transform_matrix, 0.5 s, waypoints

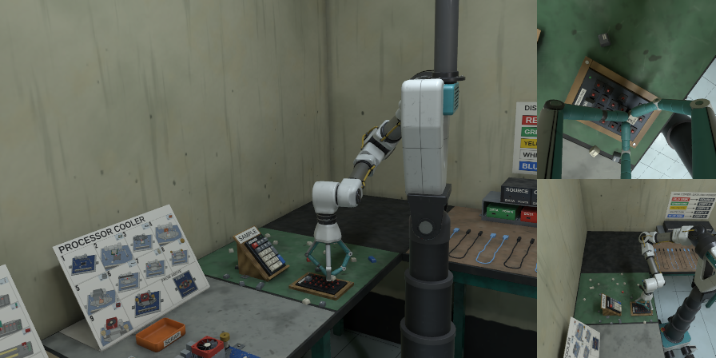R 315 -118 14, -1 0 -100, -98 19 1, 10, tips 0 -4 166, 14 7 167, -13 6 168. Base. Camera -156 1266 724, 42 -88 -24, -91 -42 -6
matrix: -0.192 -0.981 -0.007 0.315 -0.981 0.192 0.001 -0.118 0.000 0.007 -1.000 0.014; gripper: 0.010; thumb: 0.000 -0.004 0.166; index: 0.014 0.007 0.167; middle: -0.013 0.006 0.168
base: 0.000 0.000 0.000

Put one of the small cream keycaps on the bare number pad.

matrix: -0.175 -0.984 -0.007 0.314 -0.984 0.175 0.004 -0.118 -0.003 0.008 -1.000 0.009; gripper: 0.000; thumb: 0.000 -0.003 0.166; index: 0.010 0.006 0.166; middle: -0.010 0.006 0.167
